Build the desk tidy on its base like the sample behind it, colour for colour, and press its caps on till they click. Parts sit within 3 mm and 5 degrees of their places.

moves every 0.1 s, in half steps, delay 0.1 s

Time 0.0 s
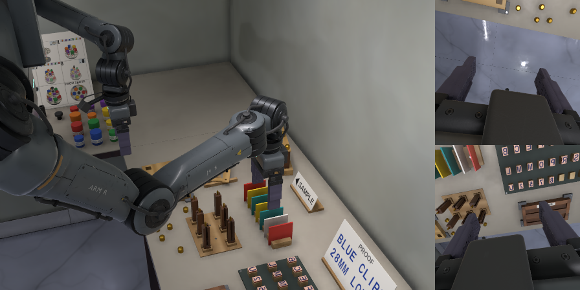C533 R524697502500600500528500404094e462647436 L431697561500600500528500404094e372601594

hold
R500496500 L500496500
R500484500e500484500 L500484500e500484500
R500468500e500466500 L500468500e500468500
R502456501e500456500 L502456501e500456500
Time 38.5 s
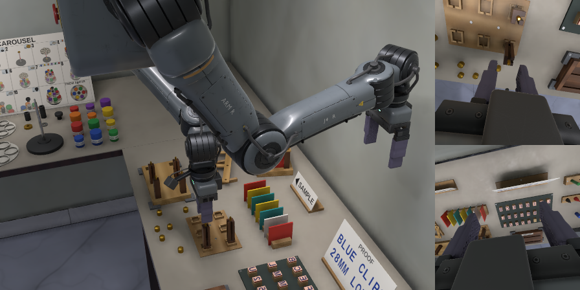C533 R589670502500600500528500404094e513630456 L486732524500600500528500404032e437634584

L501506498
hold
hold
L499516502
L499532502
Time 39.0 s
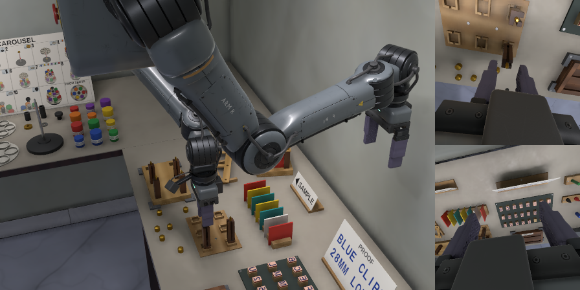C533 R589670502500600500528500404094e513630456 L487734523500600500528500404032e438635583

L500542500
L500542500
L498530499
L500516500
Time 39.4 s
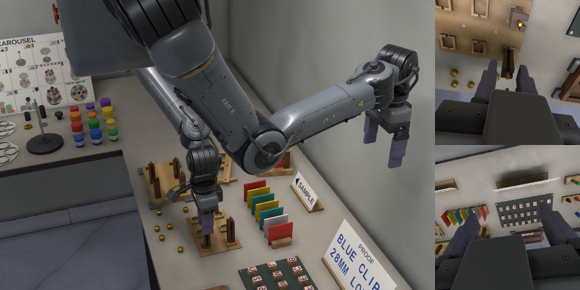C533 R589670502500600500528500404094e513630456 L486742523500600500528500404032e441636581

hold
hold
L500500500500498500476
hold
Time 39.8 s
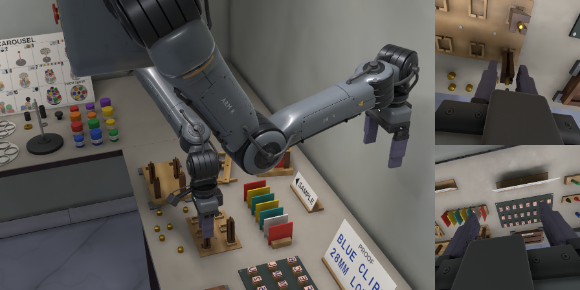C533 R589670502500600500528500404094e513630456 L486744523500600500528500404032e441636580

L498500499500500500500
hold
L500500500
hold
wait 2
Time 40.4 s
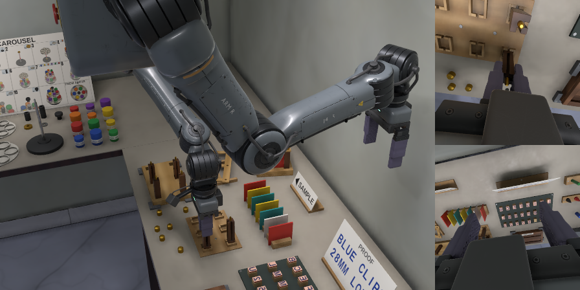C533 R589670502500600500528500404094e513630456 L486744523500600500528500404017e441636580

L500480500
L498458506
L484448528e473480540
L471450553
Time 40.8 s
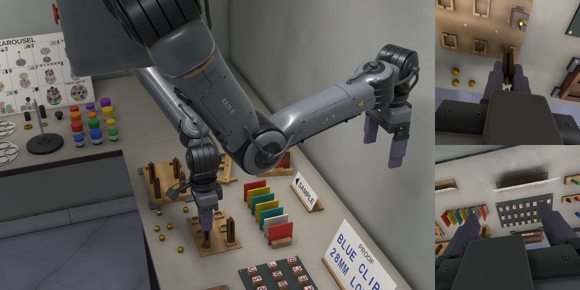C533 R589670502500600500528500404094e513630456 L486738524500600500529500404017e439635582

L461460578
L451472591
L450476597
L452476596e469436574
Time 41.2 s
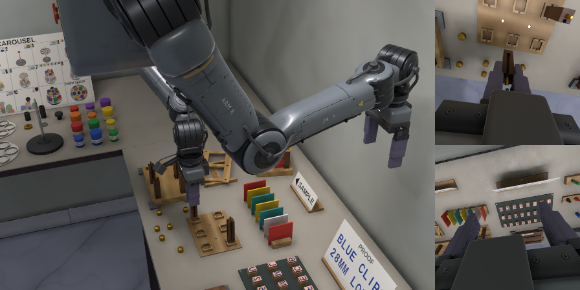C533 R589670502500600500528500404094e513630456 L475729544500600500529500404017e427624599

L451476595
L451478595
L449478594
L452476596
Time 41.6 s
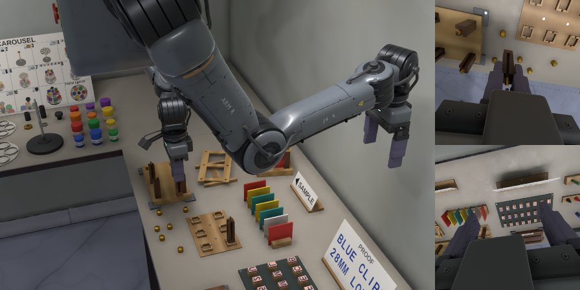C533 R589670502500600500528500404094e513630456 L464724565500600500529500404017e421608613

L452476596
L451476595
L451476595
L451478595
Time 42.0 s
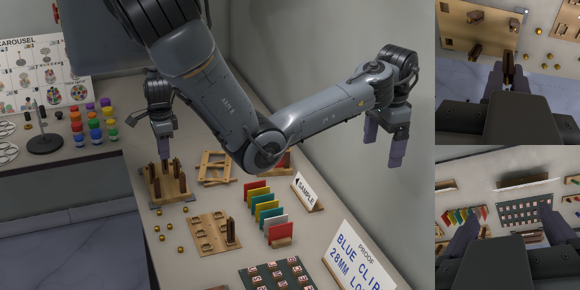C533 R589670502500600500528500404094e513630456 L453719586500600500528500404017e418590623

L452488594
L455504589
L461536578
L465566566
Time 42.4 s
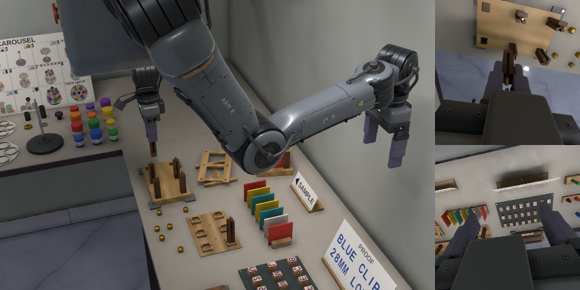C533 R589670502500600500528500404094e513630456 L444719603500600500528500404017e418581627

L469582556
L475580548
L484560528e505550479
L493538513
